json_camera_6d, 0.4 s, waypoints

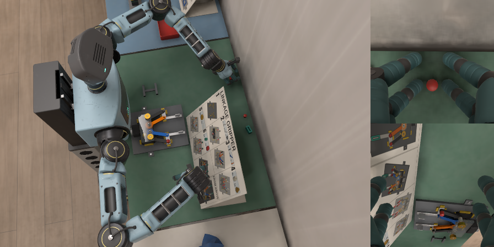R 21 208 1235, -7 12 99, -94 32 -11, 103, tips 19 -60 131, 19 59 131, -19 60 131, -19 -60 131. L 234 -230 1534, 58 20 79, 18 92 -36, 23, tips 19 19 131, 19 -20 131, -19 -19 131, -19 20 131. Base. Camera 1371, -2 -37 -93
{"right": {"position": [0.021, 0.208, 1.235], "rotation": [0.333, 0.938, -0.093, -0.940, 0.323, -0.109], "gripper": 0.103, "thumb": [0.019, -0.060, 0.131], "index": [0.019, 0.059, 0.131], "middle": [-0.019, 0.060, 0.131], "ring": [-0.019, -0.060, 0.131]}, "left": {"position": [0.234, -0.230, 1.534], "rotation": [0.797, -0.350, -0.492, 0.180, 0.915, -0.361], "gripper": 0.023, "thumb": [0.019, 0.019, 0.131], "index": [0.019, -0.020, 0.131], "middle": [-0.019, -0.019, 0.131], "ring": [-0.019, 0.020, 0.131]}, "base": [0.000, 0.000, 0.000]}

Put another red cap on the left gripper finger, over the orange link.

{"right": {"position": [0.021, 0.208, 1.235], "rotation": [0.335, 0.937, -0.098, -0.940, 0.325, -0.107], "gripper": 0.103, "thumb": [0.019, -0.060, 0.131], "index": [0.019, 0.060, 0.131], "middle": [-0.019, 0.060, 0.131], "ring": [-0.019, -0.060, 0.131]}, "left": {"position": [0.233, -0.230, 1.536], "rotation": [0.797, -0.350, -0.491, 0.180, 0.915, -0.361], "gripper": 0.011, "thumb": [0.019, 0.012, 0.131], "index": [0.019, -0.015, 0.131], "middle": [-0.019, -0.015, 0.131], "ring": [-0.019, 0.014, 0.131]}, "base": [0.000, 0.000, 0.000]}
